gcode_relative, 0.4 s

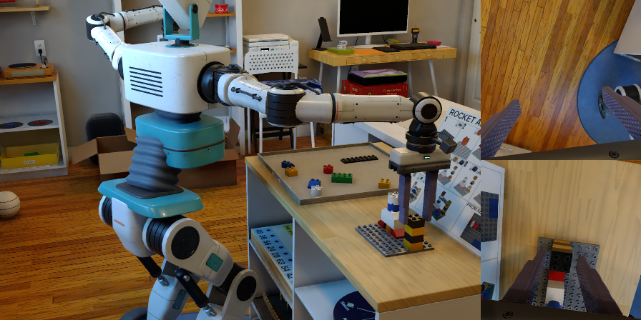R 164 -748 86, -1 0 -100, -89 45 1, 50. L 383 503 238, 0 0 -100, 0 -100 0, 128. Base. Camera -940 -1389 640, 63 71 -32, 74 -67 -3

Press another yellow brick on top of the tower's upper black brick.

T1 G91 G1 X-0.1 Y0.6 Z11.2 A0.0 B0.0 C0.0 S49.6
